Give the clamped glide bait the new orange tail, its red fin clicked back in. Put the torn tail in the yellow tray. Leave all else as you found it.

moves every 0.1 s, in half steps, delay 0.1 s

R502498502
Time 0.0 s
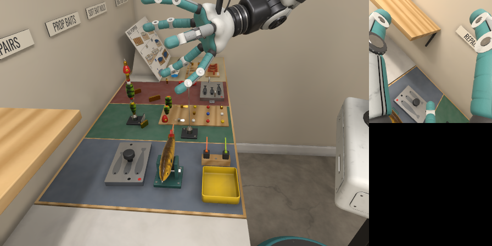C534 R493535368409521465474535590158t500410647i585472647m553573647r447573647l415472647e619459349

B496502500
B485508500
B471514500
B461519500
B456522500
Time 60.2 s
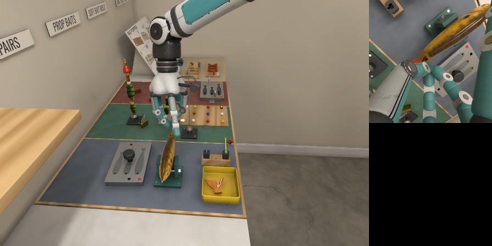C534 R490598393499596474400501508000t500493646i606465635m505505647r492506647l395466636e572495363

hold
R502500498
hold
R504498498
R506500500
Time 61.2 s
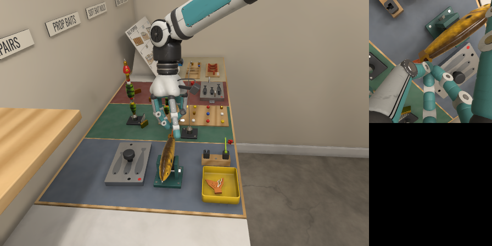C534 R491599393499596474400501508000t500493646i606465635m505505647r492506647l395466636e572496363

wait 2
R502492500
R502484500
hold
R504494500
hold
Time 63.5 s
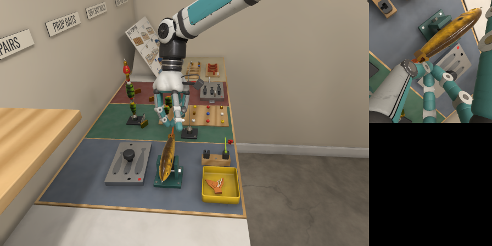C534 R491597394492591460400494505000t500493646i606465635m505505647r492506647l395466636e573497367

hold
R504502502498500502500
R502504502
R500504500
hold
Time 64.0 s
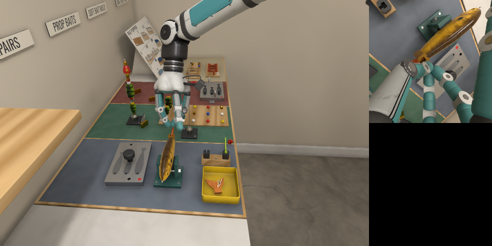C534 R491598394490590458400492506000t500493646i606465635m505505647r492506647l395466636e573498369

R502500496
R504500496
R506500498
R506498502
R504500502
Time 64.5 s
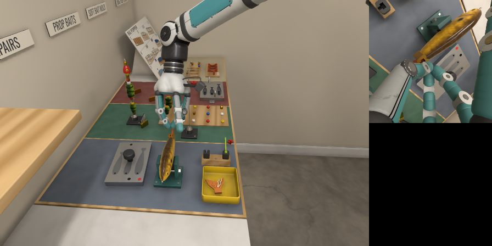C534 R491599394490590458400492506000t500493646i606465635m505505647r492506647l395466636e573498368

R500500502
hold
hold
hold
hold
R502488500
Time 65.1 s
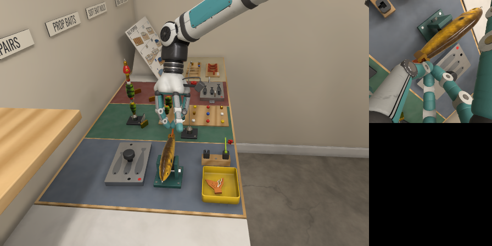C534 R491599394490590458400492506000t500493646i606465635m505505647r492506647l395466636e573498369

R502480500
R502476500
R504478498
R504486498
hold
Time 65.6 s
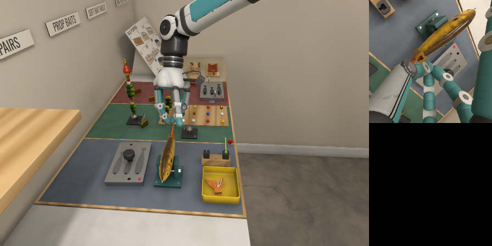C534 R491595394490590458400492506000t500493646i606465635m505505647r492506647l395466636e574497368

hold
R500496502498500498500
R500496502498502494500
R500498500498504494500
R500498498498502494500
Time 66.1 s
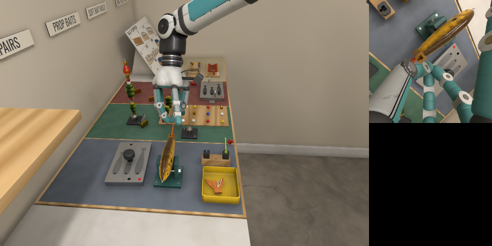C534 R490594394492590457400495507000t500493646i606465635m505505647r492506647l395466636e573498368

R500496500498502494500
R500496502498504494500
R500498500496504494500
R500498500496502496500
R500498500498502496500
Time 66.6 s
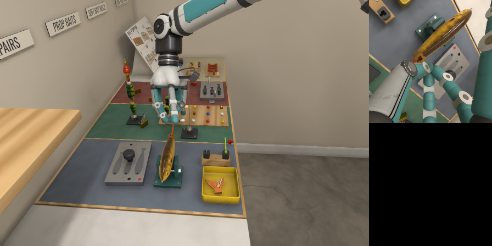C534 R490594394497589455400501510000t500493646i606465635m505505647r492506647l395466636e572501369

R500496500498504494500
R500496498498504494500
R502498498500504496500
hold
hold
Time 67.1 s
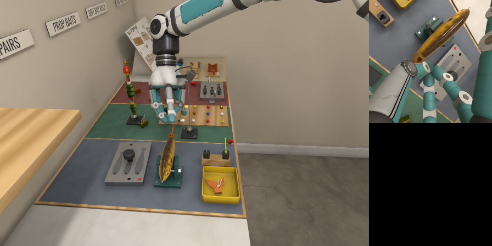C534 R490594394499589455401506513000t500493646i606465635m505505647r492506647l395466636e570503369

R502500500
hold
hold
hold
R508490500500502498500t500500499i501500499m499501498r502500498l497499498
R516484501502502498500t500491501i503499497m505509500r496508500l496499497
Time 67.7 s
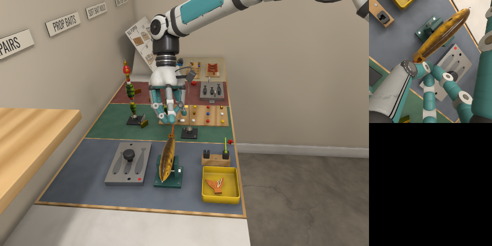C534 R489594394499589455401505513000t500493646i606465635m505505647r492506647l395466636e570503369

R538496504508504498500t500481501i506498494m511517500r490516500l496499496
R560516507514508497500t500479501i508497493m512519501r489517501l495499496
R577532512518510495500
R587538517522512495500i506498494r496506500l493498494
R591540521522512495500i503499497m502502500l496499496
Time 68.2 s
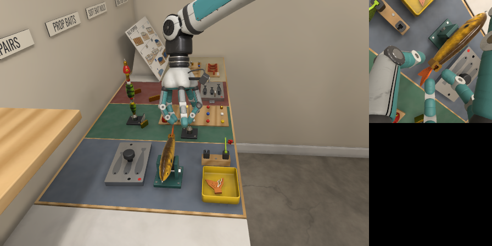C534 R501597396499593463402507519041t500472647i610464632m517523647r482522647l391465633e577493367

R593540525522512495500r501501500l498499498
R593538527522512495500i503499497
R593536529522512495500
R593534529520512497500i502500498m499500500
R593534529520512497500
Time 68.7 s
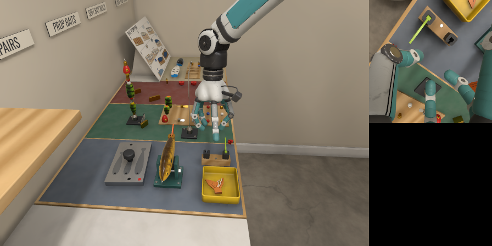C534 R526608403500599483405505532045t500470647i612463630m518525647r482525647l387463629e588482364

R589532529518510497500
R581532526516508499500i503499497
R559532519512506499500
R538528510506504498500
R518526503i502499498
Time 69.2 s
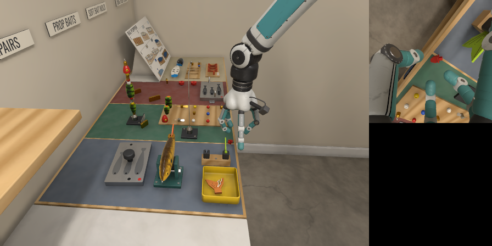C534 R547617411500600499409500540045t500470647i612464631m518525647r482525647l387463629e595478365

R506520502
R502512500
hold
hold
hold
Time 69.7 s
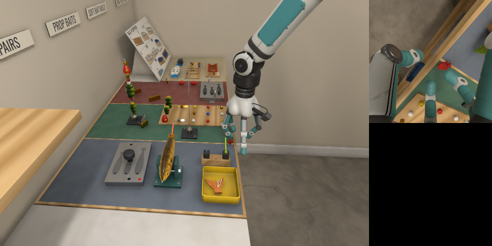C534 R549622412500600499409501541045t500470647i613463629m518525647r482525647l387463629e594480367

hold
Ri499500500
R500498498
Ri501500499
R500498498i502499498
Ri502499498
Ri503499497
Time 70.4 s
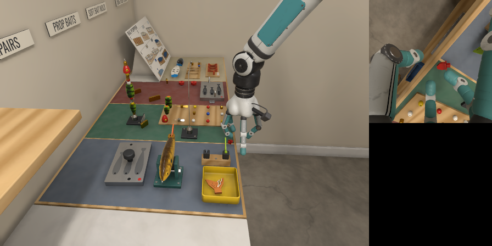C534 R549622411500600499409501541045t500470647i610464631m518525647r482525647l387463629e594480367

R502500500
R502508504502500500500
R502516506
R500518504502500502500
R502514502
hold
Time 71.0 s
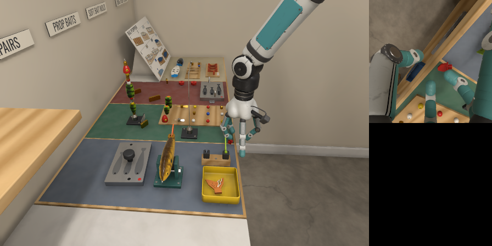C534 R548625412500600500409500541045t500470647i611464631m518525647r482525647l387463629e592481369

R502502498
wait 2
Rm501501501
R502502498
R500502496
R498502496
R498502496
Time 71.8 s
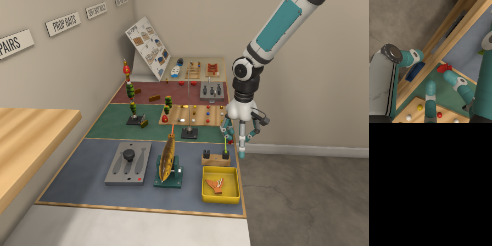C534 R548626412499600501409499541044t500470647i611464631m517524646r482525647l387463629e592482369

R500502496
R500502496m503502502
R500502496m503503502
R500502496
R500502496
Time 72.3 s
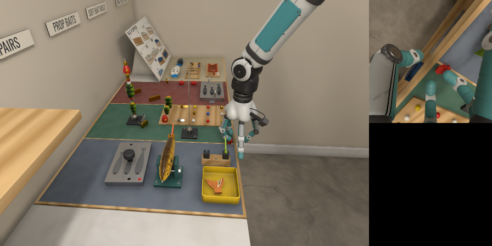C534 R547626411499600501409499541044t500470647i611464631m517523646r482525647l387463629e592482368

R500502496m504503502
R500502496
R500502496
R500500496m501502501
R500500496
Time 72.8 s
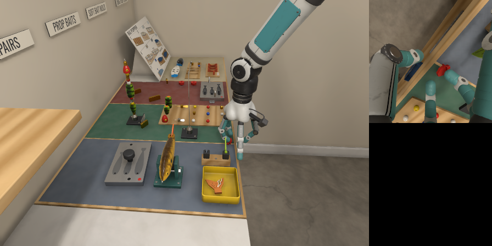C534 R547626411499600501409499541045t500470647i611464631m519525647r482525647l387463629e591482368

R498500496
R498500496
hold
R500500496
R500500496m500502501
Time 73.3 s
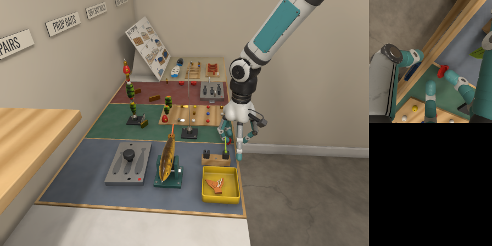C534 R546626410499600501409499541045t500470647i611464631m519525647r482525647l387463629e591482368

R500500496
R500500498
R498500498m498500500
hold
R500500498m498499500
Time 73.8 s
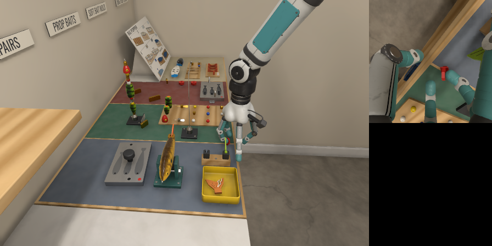C534 R545626409500600501409499541046t500470647i611464631m519527648r482525647l387463629e590482367

R500500498m499499500
R500500498m499498499
R500500498
R500502498
R500502498
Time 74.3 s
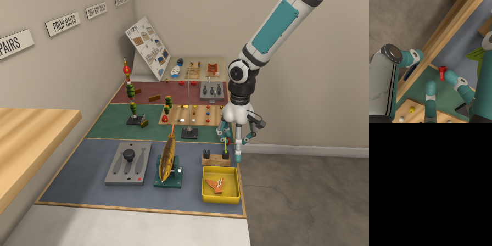C534 R545627409500600501409499541045t500470647i611464631m518525647r482525647l387463629e590482367

R500500498
R500500498
R500500498
hold
R500498498
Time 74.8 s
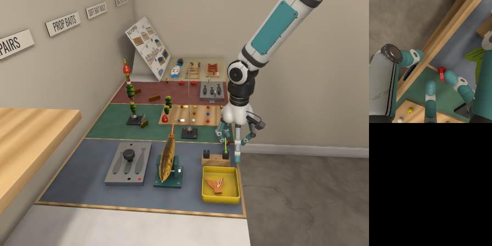C534 R544627408500600501409499541044t500470647i611464631m517525646r482525647l387463629e590482367

R500496498
R500492496
R498486496
R498474498
R498466498
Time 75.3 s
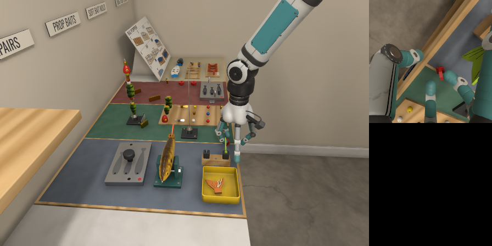C534 R544626408500600501409500541044t500470647i611464631m517525647r482525647l387463629e590481366

R500476498
hold
hold
hold
R504480500t500503500m499499500r501498500
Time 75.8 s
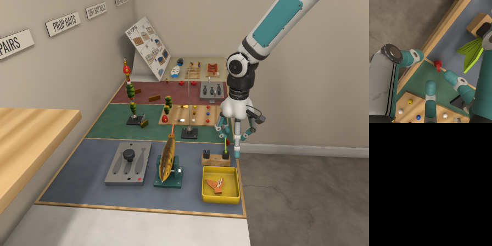C534 R543621407500600501409499541044t500470647i611464631m517525647r482525647l387463629e592479364

R502462500t500506500m497496500r503495500
R500458500500506500500t500509500m495493500r505493500
R498464502500514500500t500506500r503495500
R496464508500524500500t500506500i501500499m497495500r504495500
R493462510500532500500t500502499m500499499r501498499
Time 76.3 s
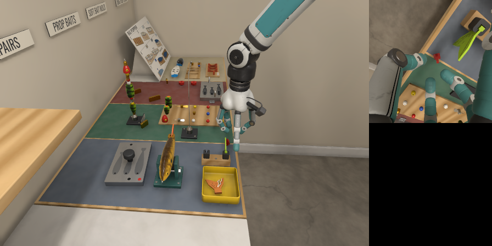C534 R543613408500600501411499545030t500478647i611464631m513519647r486519647l387463629e595476361

R493464510498536500500t500506497i500500499m497496498r504495497l501500501
R494466508498538500500t500501500i502499498m499499500r501498500l500500499
R494470508500538500500t500502499m499499499r501498499l500500499
R496472506500538500500t500507496i501500499m496495497r504495497l502501502
R498476506500538500500t500514492i497501503m493490494r508490493l503501503
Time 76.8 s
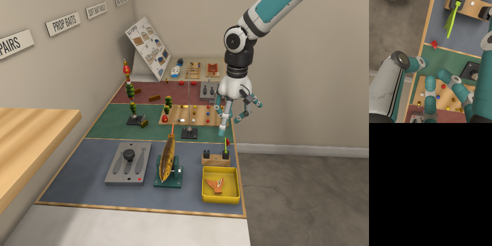C534 R540604410500600500431500572021t500482646i610464632m511516646r489515646l390464631e597474359

R498478506500538500500t500513493i494502505m493490494r507490494l505502504
R498480506500538500500t500507496i494502505l506502505
R500482504500538500500t500487507i505498495m504507505r495508505l495498495
R500486502500538500500i506498494
R500488502500536502500t500489506i507498494l493498494
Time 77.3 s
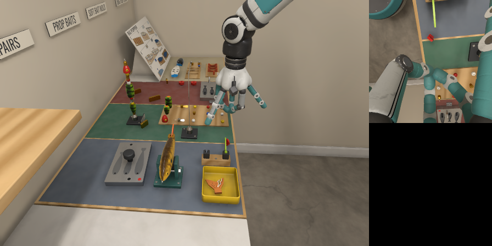C534 R539599412500600500461500592003t500492641i606465635m507508642r493507642l394466635e599472358

R502492502500530502500l493498494
R502496500500524500500l496499496
R502496500500518500500
R502498500500514500500
R502498500500510500500
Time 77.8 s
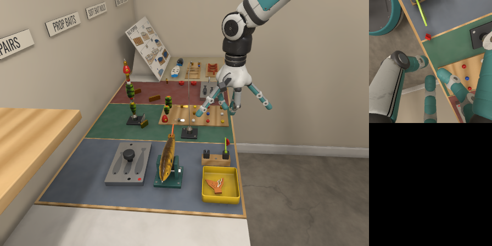C534 R539597412500600500487500599021t500481647i612464630m511515646r489515646l388464630e599472358

R502498500500508500500
R502498500500510500500
R502498498500510500500
R502500498500512500500
R502500500500518500500
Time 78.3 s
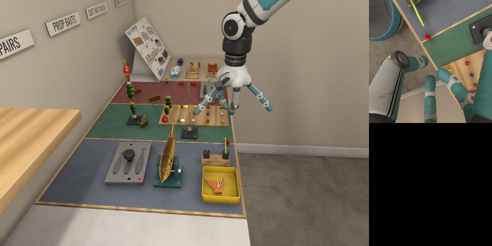C534 R539597412500600500497500600021t500481647i612464630m511515646r489515646l388464629e599472358

R502502500500526500500
R504506498500532500500
R504510496500536500500
R502512496500538502500
R502516494500538502500
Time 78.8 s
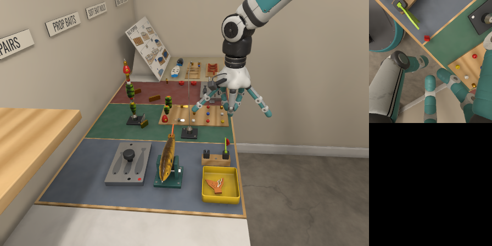C534 R539599412500600500522500598021t500481647i612464630m511515646r489515646l388464629e599473358

R504520494500538500500
R502524494500538500500
R500526494500538500500
R500532494500536500500
R502538492500536500500
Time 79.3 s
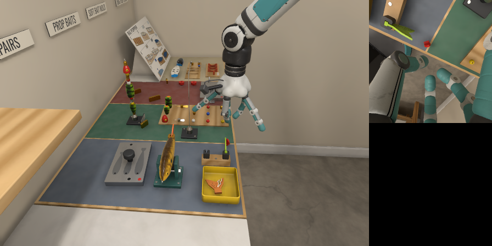C534 R539605410500600500555500583021t500481647i612464630m511515646r489515646l388464629e597474360

R500544492500538500500
R500548492500534500500
R500546494500524502500
R500538496500516502500
R502522498
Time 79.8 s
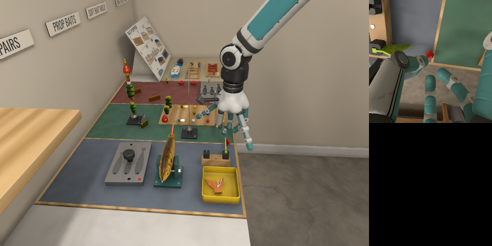C534 R539617408500600500578500562021t500481647i612464630m511515646r489515646l388464629e591479364

hold
hold
hold
R502512500500502500500
R504528502
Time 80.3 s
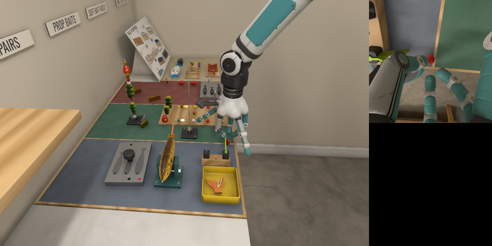C534 R539620408500600500580500559021t500481647i612464630m511515646r489515646l388464629e590481365

R504530502
R502522500
R502512498
hold
hold
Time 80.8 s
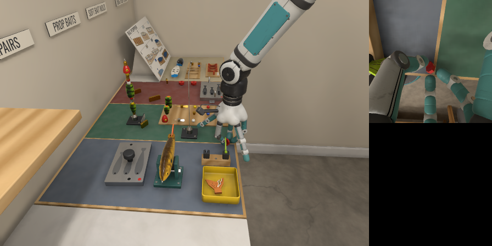C534 R539627408500600500581500559021t500481647i612464630m511515646r489515646l388464629e587484367

Rt500502500m499499501r501500501
Rt500505500m497497501r502497501
Rt500505500m497496500r503497500
Rt500505500m496495500r503495500
Rt500505500m496495500r503495500
Rt500505500m496495500r503495500
Rt500505500m495493501r504495500
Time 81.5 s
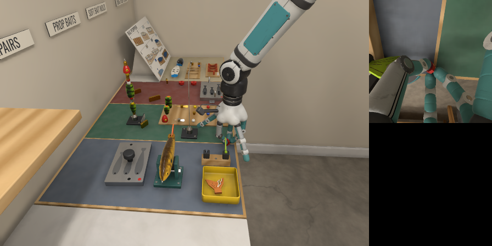C534 R539627408500600500581500559009t500488647i612464630m507510648r492510647l388464629e587484367

Rt500501500r505494501
Rt500505496m496494495r504496496l501500501
R502500500t500510493i497501502m493491491r507492492l504501504
Rt500515491i494502505m491489489r509490490l506502505
R502494500t500513492i492502506l506502505
